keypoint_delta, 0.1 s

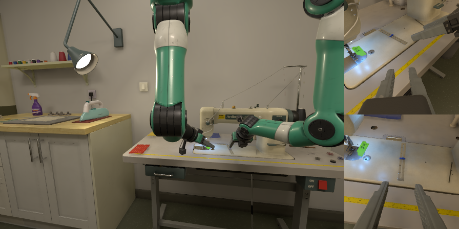R 327 288 781, 11 62 78, 99 0 -15, 44. L 180 272 747, 68 53 51, 60 0 -80, 24. Base. Camera 365, 0 15 99, 100 2 0

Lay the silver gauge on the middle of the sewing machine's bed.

done
